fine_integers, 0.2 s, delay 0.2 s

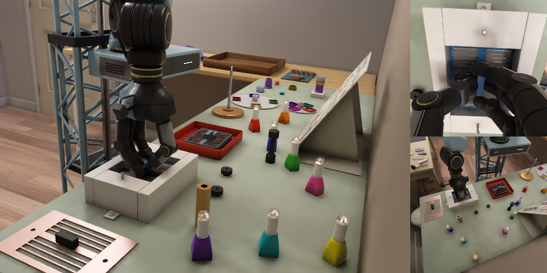R 453 -383 68, 1 0 -100, -99 -14 0, 7, tips 0 -13 175, 30 -2 174, 0 17 177, -30 2 175. Camera 921 -913 407, -49 79 -36, 84 54 6
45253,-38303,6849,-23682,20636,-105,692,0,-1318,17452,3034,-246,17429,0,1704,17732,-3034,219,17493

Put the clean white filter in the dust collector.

45176,-38227,7036,-23689,20653,-28,1160,0,-1653,17481,3034,76,17473,0,2017,17775,-3034,550,17541
